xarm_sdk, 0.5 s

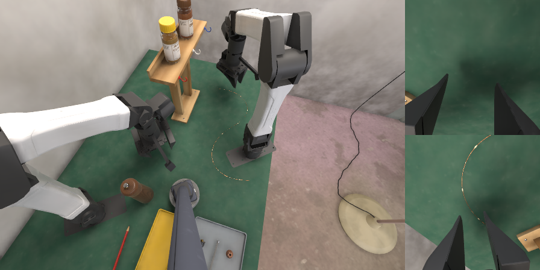R 337 -366 85, 4 -2 -100, -41 91 -4, 35. L 173 31 46, 15 1 -99, -5 100 0, 75. Camera -101 -24 626, 43 -17 -89, -38 -93 0
right.set_servo_cartesian([336.8, -366.3, 85.0, -178.0, 1.4, -155.9])
right.set_gripper_position(397)
left.set_servo_cartesian([172.7, 31.2, 46.4, -179.8, 8.8, -176.8])
left.set_gripper_position(850)

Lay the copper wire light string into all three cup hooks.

right.set_servo_cartesian([360.3, -363.8, 64.9, -178.0, 1.7, -145.1])
left.set_servo_cartesian([110.4, -63.3, 41.9, -181.3, 4.8, -178.2])
